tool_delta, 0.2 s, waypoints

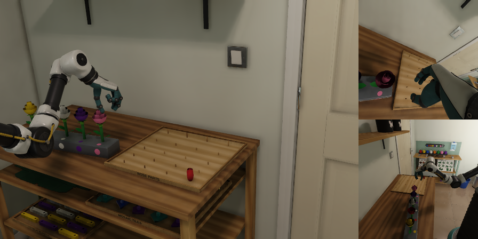R -290 475 1359, 0 100 0, 82 0 57, 32, tips 15 23 125, 24 70 126, 6 70 126, -10 40 66, -21 39 60. Base. Camera 693, -2 37 93, 100 5 0

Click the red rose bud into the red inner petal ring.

R448520516500500507501t500500500i500500500m500501500r500500500l499500499 B500500500
